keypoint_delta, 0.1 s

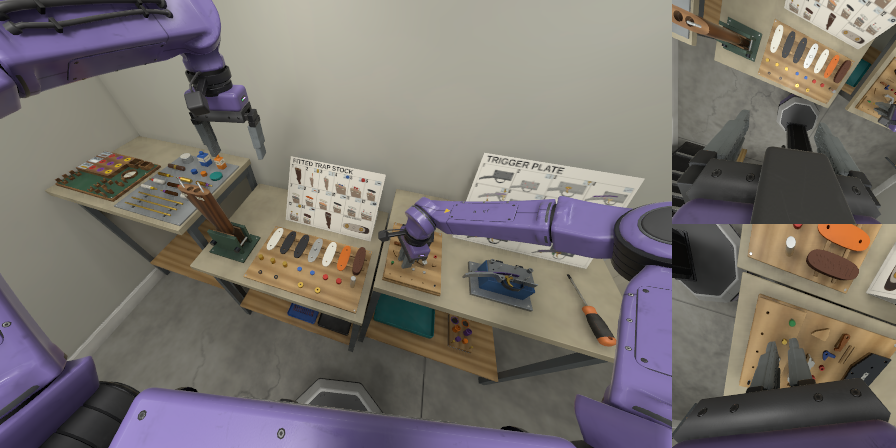R 215 612 363, 1 100 0, -19 0 98, 17. L -215 273 440, 0 100 0, 100 0 -9, 94. Base. Camera 1530, 0 77 64, 100 0 0

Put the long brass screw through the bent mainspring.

R500506501 L500500500 B500500500
